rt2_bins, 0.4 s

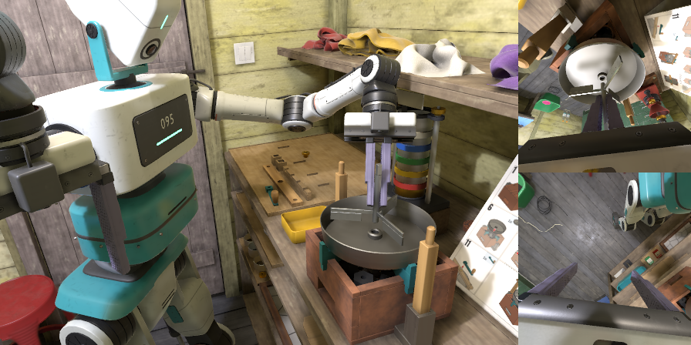R 241 -400 1137, 0 0 -100, 34 94 0, 128. L 556 18 1064, 3 -58 -81, 100 6 0, 11. Base. Camera 557 -632 1403, -30 87 -40, 95 30 -7

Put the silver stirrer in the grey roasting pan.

0 128 128 128 128 128 128 0 129 127 121 128 128 127 255 128 128 128
